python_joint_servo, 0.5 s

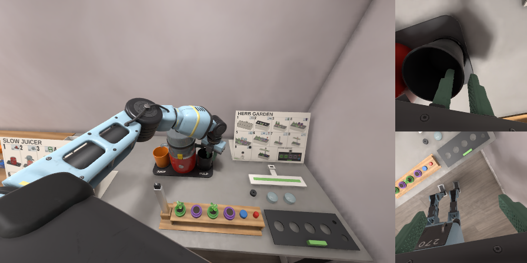R joints 0 140 48 101 -38 98 -137, 348 -256 1345, 0 0 -100, 0 -100 0, 110. L joints 105 14 -122 58 106 -65 31, 594 156 884, 1 4 -100, -17 -98 -4, 23. Torso joints 487. Base. Head 23 38. Camera 132 34 1423, 72 31 -61, 40 -92 0
right.servo_j([0.003, 2.447, 0.830, 1.758, -0.655, 1.717, -2.389])
right.gripper.move(0.110)
left.servo_j([1.838, 0.237, -2.122, 1.011, 1.852, -1.139, 0.545])
left.gripper.move(0.023)
torso.move(0.487)
base.move(0.000, 0.000, 0.000)
head.move(0.409, 0.662)

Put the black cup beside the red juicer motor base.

left.servo_j([1.974, 0.294, -2.132, 1.238, 1.860, -1.164, 0.677])
